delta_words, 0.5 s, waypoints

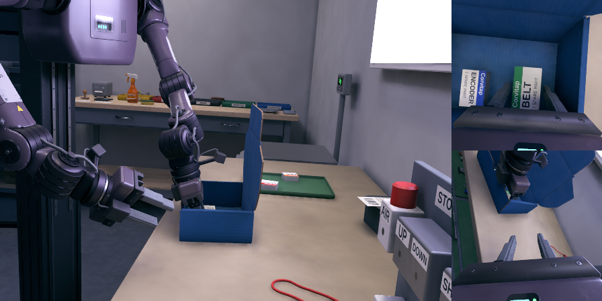R -112 299 828, 76 45 46, 61 -74 -28, 44. L -32 390 1022, 34 94 2, 6 0 -100, 69. Base. Camera 408, 1 20 98, 100 -6 0

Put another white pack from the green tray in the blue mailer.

R right 0 tipaway 0 L left 1 up 65 away 3 tipright 5 B500500500
